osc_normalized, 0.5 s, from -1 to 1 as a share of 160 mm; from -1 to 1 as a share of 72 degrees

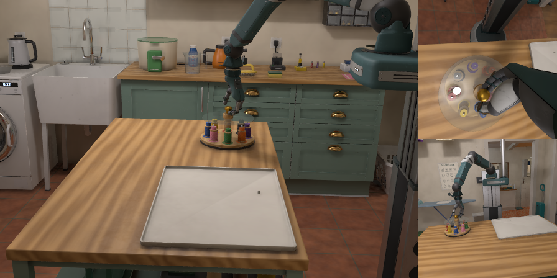R 554 -344 1008, 42 -44 -80, -55 58 -61, 35, tips 15 22 125, 23 71 125, 6 72 125. Base. Camera 399 1516 1469, 12 -94 -31, -99 -13 2

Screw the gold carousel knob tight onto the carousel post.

[-0.003, 0.000, -0.004, -0.001, -0.001, 0.009, 0.48, 0.000, 0.037, -0.006, 0.009, -0.021, 0.000, 0.000, -0.025, 0.000, 0.000, 0.000, 0.000]
